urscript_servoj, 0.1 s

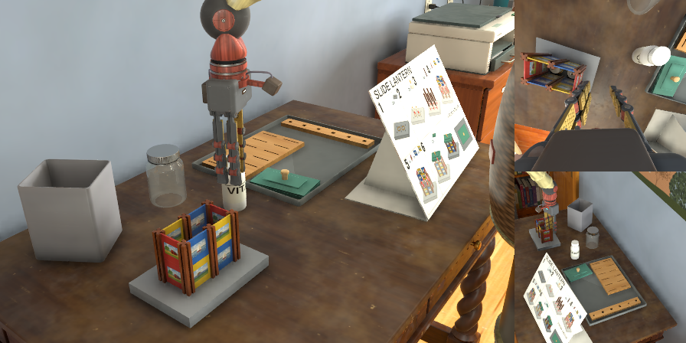R joints -16 40 31 72 1 37 18, 665 181 175, 0 1 -100, -4 -100 -1, 41. Torso joints 399. Base. Camera 350 1041 629, 27 -85 -45, -96 -28 -3
servoj([-0.2730, 0.6929, 0.5350, 1.2558, 0.0131, 0.6538, 0.3075])
rq_move(176)
set_torso([0.399])
set_base([0.000, 0.000, 0.0000])

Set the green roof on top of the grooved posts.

servoj([-0.2268, 0.6672, 0.5506, 1.2865, 0.0111, 0.6367, 0.0976])
rq_move(171)
